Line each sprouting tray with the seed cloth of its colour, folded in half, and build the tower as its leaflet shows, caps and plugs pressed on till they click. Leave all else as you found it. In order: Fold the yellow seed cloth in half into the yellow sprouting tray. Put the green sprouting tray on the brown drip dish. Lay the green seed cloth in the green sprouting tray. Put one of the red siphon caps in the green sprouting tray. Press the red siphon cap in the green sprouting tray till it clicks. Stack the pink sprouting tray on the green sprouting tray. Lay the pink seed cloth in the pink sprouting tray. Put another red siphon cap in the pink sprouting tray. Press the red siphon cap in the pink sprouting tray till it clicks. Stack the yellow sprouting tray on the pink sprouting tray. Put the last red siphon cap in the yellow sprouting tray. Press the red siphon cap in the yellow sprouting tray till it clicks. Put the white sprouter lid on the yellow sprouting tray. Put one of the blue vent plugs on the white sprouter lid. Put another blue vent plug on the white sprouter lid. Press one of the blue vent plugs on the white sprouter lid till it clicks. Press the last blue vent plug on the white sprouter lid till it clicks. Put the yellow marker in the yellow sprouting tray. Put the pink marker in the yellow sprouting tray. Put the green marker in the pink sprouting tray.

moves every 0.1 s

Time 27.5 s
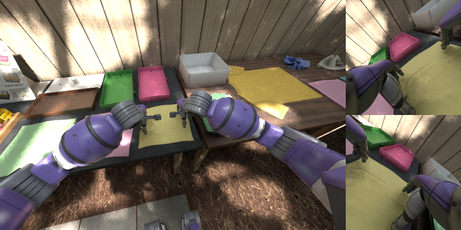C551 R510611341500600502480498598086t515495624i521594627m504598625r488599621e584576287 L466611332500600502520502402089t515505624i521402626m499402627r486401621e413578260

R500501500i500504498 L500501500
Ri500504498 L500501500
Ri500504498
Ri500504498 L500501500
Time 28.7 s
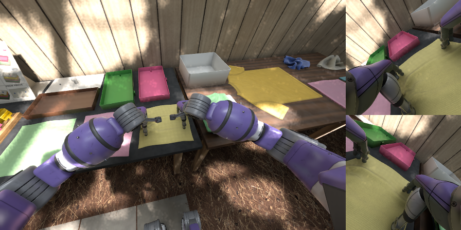C551 R510614341500600502480498598086t515495624i521594628m504598625r488599621e584577286 L466614332500600502520502402089t514505625i521402626m499402627r486401621e413579259

Ri500504498
Ri500504498
Ri500504498
Ri500505498
Ri500505498
R500502500i500505498 L500502500
R500503500i500504498 L500504500
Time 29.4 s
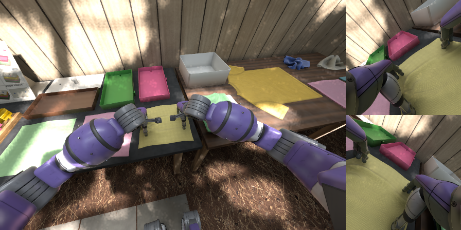C551 R510615341500600502480498598086t515495624i521594627m504598625r488599621e584577285 L466615332500600502521502402089t514505625i521402626m499402627r486401621e413580259

R499504500i500504498 L500504500
R500505500t500508501i500506498m500497500r500496500 L500505500t501496501i500502501m503497500r501502500
Rt501519502i501500500m500494500 Lt501481502i499510502m503501500r501504500
Rt502529501i501494501m500491500 Lt502466501i499519502m503506500
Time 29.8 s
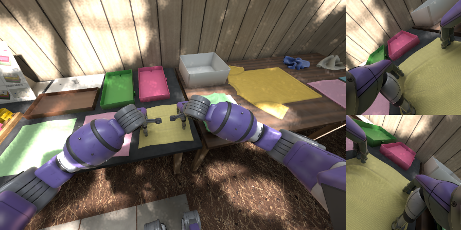C551 R510616341500600502480498598082t514498625i520595627m504594625r488596621e584578286 L466616332500600502521502402084t515503625i521407627m501401626r487403621e413580259

Rt501525501i500494501r500498500 Lt502457498i499522500m502510500
Rt501517500i500498500m500497500r500498500 Lt503459497i500517499m502510500
Rt501508500i500502499r500497500 L498505503t503470497i500508499r500503500
R500505502t501503499i501505498m500501500r500497500 L498505504t503479494i500505497m501509498r500508500
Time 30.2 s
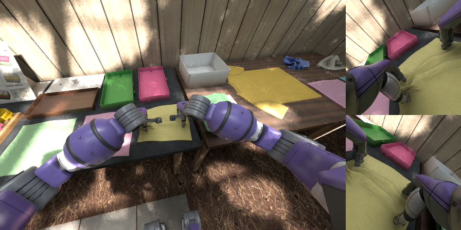C551 R510615341500600501480499598067t514507625i520589628m504589625r488593621e584578286 L466615332500600501520501402042t515475625i520426626m503411626r487406621e414580259

Rt501501500i501506498r500497500 Lt502483494i500512496m501519497r500513500
Rt501500500i501507498 Lt501494497i500509498m501516498r500516500
Ri501508497r500498500 Lt499504501i500503500m501511500r500518500
Rt501499499 Lt499508502r500515500
